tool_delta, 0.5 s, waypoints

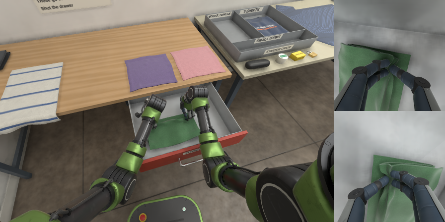R 117 791 512, 5 99 -16, 54 -16 -83, 3, tips 0 -9 142, 12 10 145, -12 11 145. L -92 790 448, -8 98 -20, -35 16 92, 0, tips 0 9 143, 12 -8 145, -12 -8 145. Base. Head -10 55. Camera 1472, 0 82 57, 100 0 0

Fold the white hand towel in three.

R500501496500500500539t500479504i500518502m500518501 L501499497500500500542t500522503i500479501m500479501 B500500500 E500501
